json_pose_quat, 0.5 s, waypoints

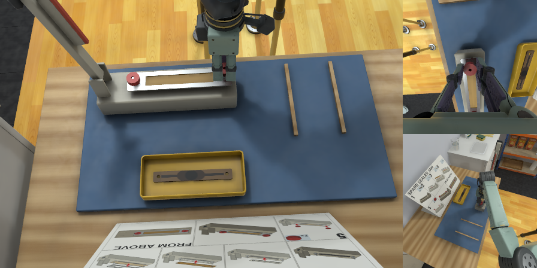R 672 -177 919, 0 0 -100, 98 -22 0, 26. Camera 1113 -260 1580, -42 2 -91, 16 98 -6
{"arm": {"position": [0.672, -0.177, 0.919], "rotation": [0.001, -0.780, -0.625, -0.001], "gripper": 0.026}}

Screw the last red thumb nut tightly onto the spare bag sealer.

{"arm": {"position": [0.673, -0.178, 0.914], "gripper": 0.019}}
